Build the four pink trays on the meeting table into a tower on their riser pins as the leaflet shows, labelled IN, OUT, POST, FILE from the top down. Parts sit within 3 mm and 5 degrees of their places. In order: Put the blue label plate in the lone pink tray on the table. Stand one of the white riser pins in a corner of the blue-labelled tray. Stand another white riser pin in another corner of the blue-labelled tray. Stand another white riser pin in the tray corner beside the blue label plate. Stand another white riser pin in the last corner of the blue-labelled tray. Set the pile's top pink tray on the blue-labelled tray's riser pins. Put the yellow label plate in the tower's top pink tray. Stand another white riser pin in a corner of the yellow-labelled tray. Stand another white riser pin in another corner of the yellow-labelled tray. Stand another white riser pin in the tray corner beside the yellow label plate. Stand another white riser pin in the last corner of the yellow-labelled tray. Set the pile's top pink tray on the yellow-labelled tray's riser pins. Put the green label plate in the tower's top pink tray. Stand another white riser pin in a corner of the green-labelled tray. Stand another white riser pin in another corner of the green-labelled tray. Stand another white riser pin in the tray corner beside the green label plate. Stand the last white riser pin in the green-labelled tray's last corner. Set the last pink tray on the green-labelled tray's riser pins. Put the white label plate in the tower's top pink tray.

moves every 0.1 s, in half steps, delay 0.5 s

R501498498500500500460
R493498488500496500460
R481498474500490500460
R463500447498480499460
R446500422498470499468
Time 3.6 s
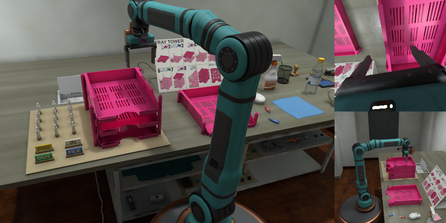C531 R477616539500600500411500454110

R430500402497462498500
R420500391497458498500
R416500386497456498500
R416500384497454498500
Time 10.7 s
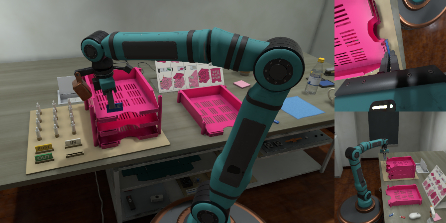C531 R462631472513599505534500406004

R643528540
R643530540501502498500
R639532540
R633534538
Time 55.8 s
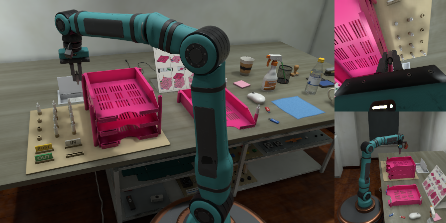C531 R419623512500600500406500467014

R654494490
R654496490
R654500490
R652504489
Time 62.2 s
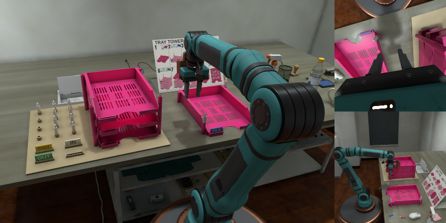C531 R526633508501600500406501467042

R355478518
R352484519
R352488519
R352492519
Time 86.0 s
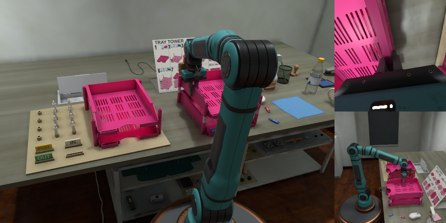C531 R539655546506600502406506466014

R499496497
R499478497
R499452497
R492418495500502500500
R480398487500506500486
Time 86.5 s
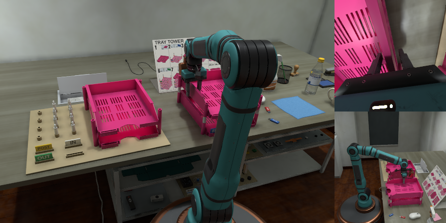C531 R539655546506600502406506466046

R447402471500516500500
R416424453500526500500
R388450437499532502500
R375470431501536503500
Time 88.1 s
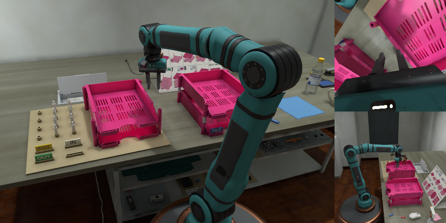C531 R484636516505600500402505520032

R369512427498538503500
R369514427501536503500
R369516427501536503500
R369518427501536503500
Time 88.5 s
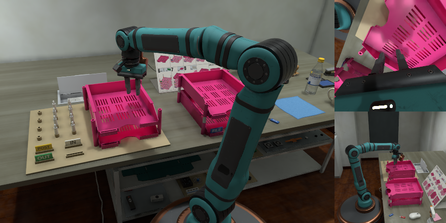C531 R463637505504600499408504539032

R370522428500536504500
R370528428500536504500
R372532429501536503500
R374538430499536502500
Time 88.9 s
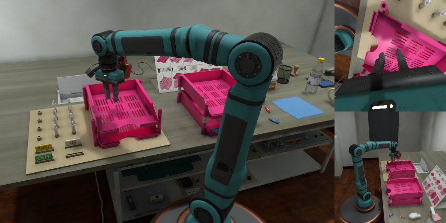C531 R445639495503600499416503555032

R375542431499538502500
R377550433501538503500
R379558434501538503500
R385566435501536503500
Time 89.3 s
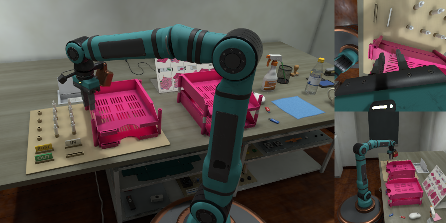C531 R422644482502600500430502572032

R393576441501534503500
R407582449501532503500
R434580462499526502500
R459568478499518502500
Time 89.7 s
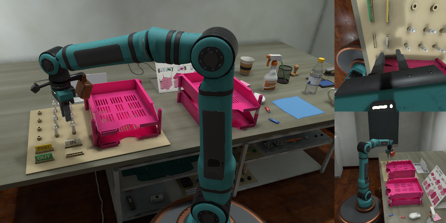C531 R405650473501600500445501583032

R483544489499510502500
hold
R499506497
hold
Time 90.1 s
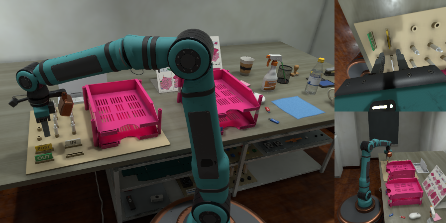C531 R389663464501600500460500592032

hold
hold
R503514499
R502528501
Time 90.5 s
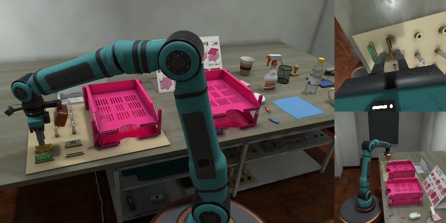C531 R387668463500600500465500593032

R502538501
R503536499
R503522499
hold
R503502499
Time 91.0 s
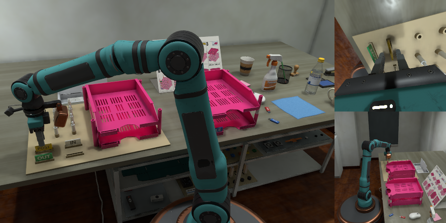C531 R387670463500600500464500593032

R503500499500500500468
hold
hold
hold
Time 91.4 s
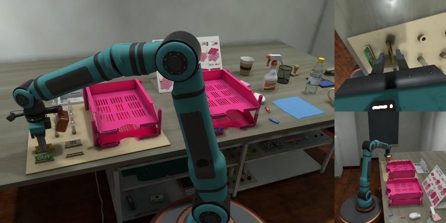C531 R387675463500600500464500593032

hold
hold
hold
hold
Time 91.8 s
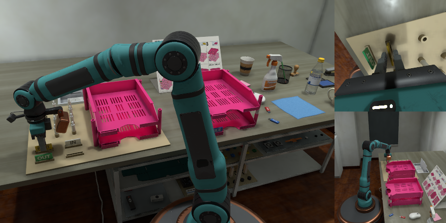C531 R387676463500600500464500593005

R503496499
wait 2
R504478500
R506454502
R517420504
R532396506
R556384510
R578386515
R600394519
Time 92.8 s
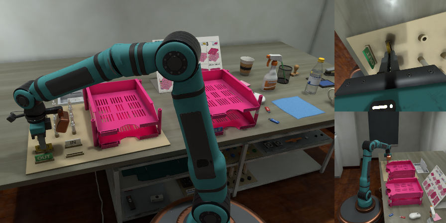C531 R387673463500600500464500593004

R614404523
R624416525
R629426526500502500500
R633436526
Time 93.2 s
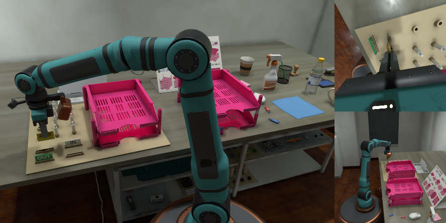C531 R394657464500600500464500593004

R639446528
R641454529
R642462530
R644468531
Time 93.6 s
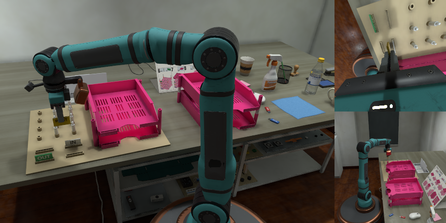C531 R412643469500600499465500594004

R646474532
R647480531
R647484531
R647488531
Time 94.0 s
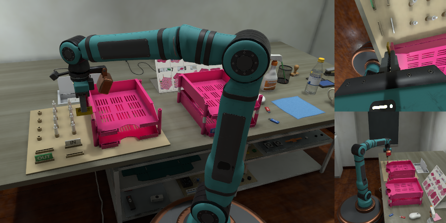C531 R434635473499600499465500594004

R649492532
R649496532
R647496531502502497500
R647496531
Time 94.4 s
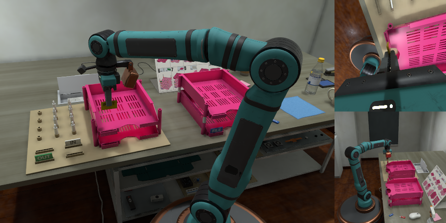C531 R457632479499600499465501594004

R647496531
R647496531
R647498531
R642498530
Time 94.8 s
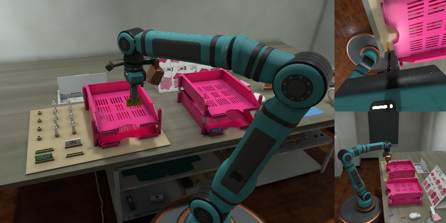C531 R480631484499600499465501594004

R639498528
R635498527
R629500529
R625500528
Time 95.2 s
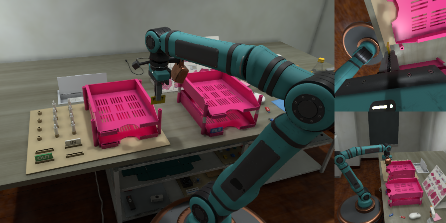C531 R503630489499600499466501594004

R623504527
R623510527
R626520526
R627530527501502498500
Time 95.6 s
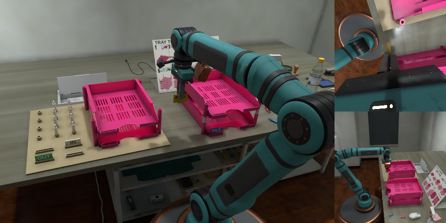C531 R525630494499600499466500594004

R619548526
R608568524
R579576518
R548572510
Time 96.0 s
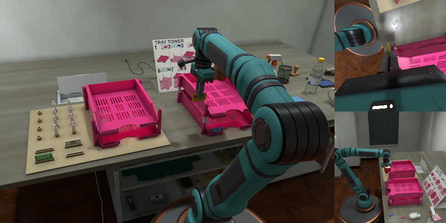C531 R544632498499600500466500594004

R523550505
R511528502
R504510500
hold
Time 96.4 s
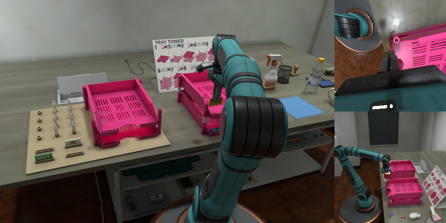C531 R561641502499600500467500594004

hold
hold
hold
hold
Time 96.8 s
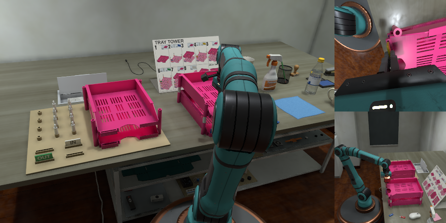C531 R564647503500600500467500594004

R500500500
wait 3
R498504499
R499508497
R499516497
R501520498
R501522498
R500520500
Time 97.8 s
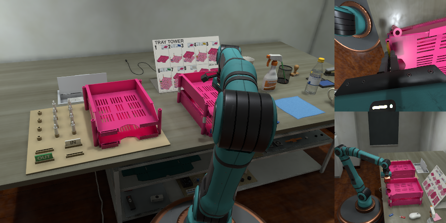C531 R564648503500600500467500594004

hold
R500506500
hold
hold
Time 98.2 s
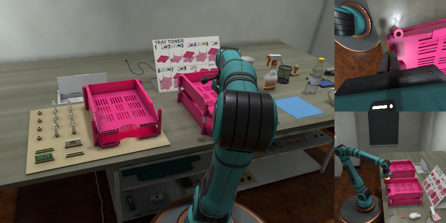C531 R563651502500600500467500594004

R501500498500500500522
hold
hold
hold
R501488498
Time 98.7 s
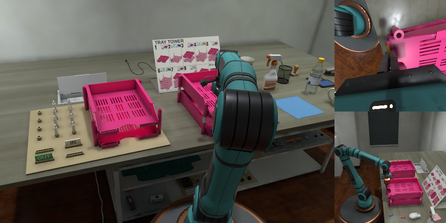C531 R563652503500600500467500594004

R500466500
R485440497500494500516
R457418496500486500500
R425416494500476500500
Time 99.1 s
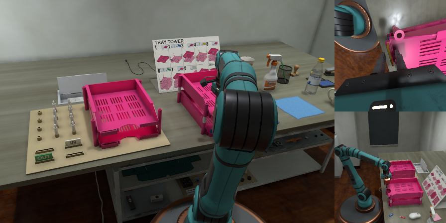C531 R563653502500600500467500594026

R398432492500470500500
R382454491499468502500
R376472489499468502500
R373484490499468502500
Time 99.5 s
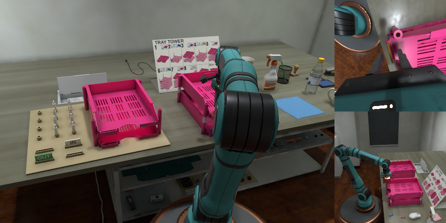C531 R561645502500600500464500593042

R371492490501468503500
R369496489501468503500
R363500488501466503500
R356504488499464502500
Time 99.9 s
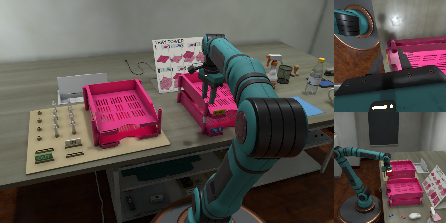C531 R544636501501600500450500586042

R351506487498462503500
R347506487498462503500
R346506488498462503500
R344506487499462502500
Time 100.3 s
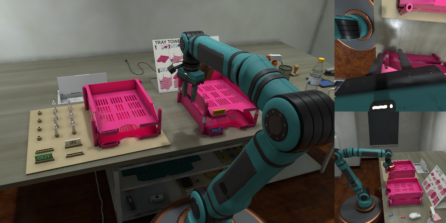C531 R524635499501600501435500576042

R344506487499462502500
R345506486501462503500
R345508486501462503500
R345508486499462502500
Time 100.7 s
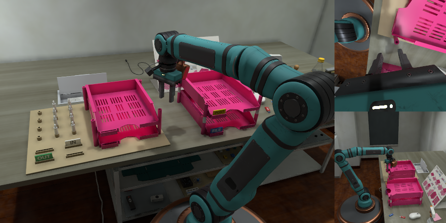C531 R500636497501600500421501561042

R345508486499462502500
R345510486498462503500
R347512487498462503500
R347514487499462502500
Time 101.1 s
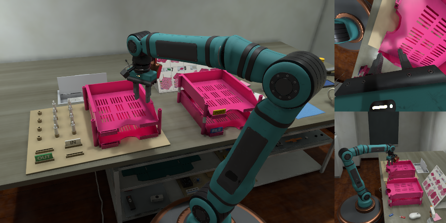C531 R476637495501600501410501543042

R346516488499462502500
R346518488499462502500
R348522488499462502500
R348526488499462502500
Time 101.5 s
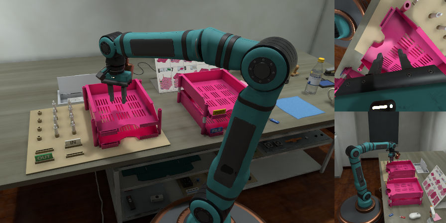C531 R451638493501600500403501523042

R351534487501462503500
R353542488501462503500
R364556489501464503500
R378574490499464502500
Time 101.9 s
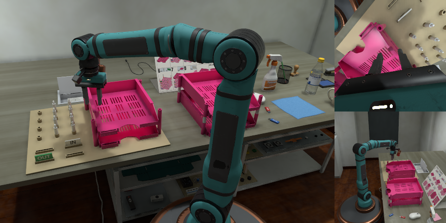C531 R427641491501600500400501503042

R407584493499468502500
R441580495499476502500
R472560499
R491534499
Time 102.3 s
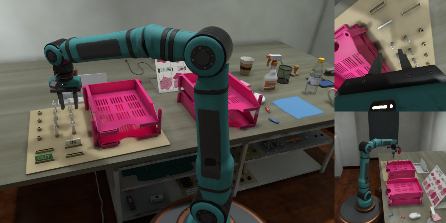C531 R403647489501600500402501482042

hold
hold
R503500499500498500500
hold
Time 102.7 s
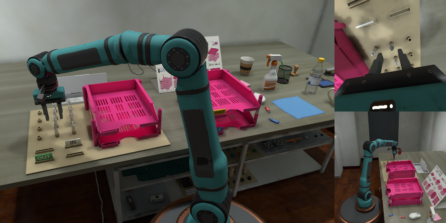C531 R391660488501600500405501468042

hold
hold
hold
hold
